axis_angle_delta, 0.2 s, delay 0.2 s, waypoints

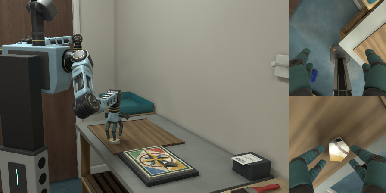R 200 -350 52, 0 0 -100, -100 0 0, 54, tips 19 -35 131, 19 35 131, -19 35 131, -19 -36 131. L 511 55 327, 0 0 -100, 0 -100 0, 112, tips 19 66 131, 19 -66 131, -19 -66 131, -19 66 131. Base. Camera -1296 -1051 636, 92 33 -22, 34 -94 2

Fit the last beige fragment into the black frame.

right position: 0.1 0.0 -0.9; rotation: 0.25 0.24 -0.94 0.2; gripper: 5.4; thumb: 0.0 0.0 0.0; index: 0.0 -0.1 -0.1; middle: 0.0 0.1 0.0; ring: 0.0 0.1 0.0
left position: 0.1 0.0 0.0; rotation: -0.74 -0.67 0.02 0.1
base: 0.0 0.0 0.0
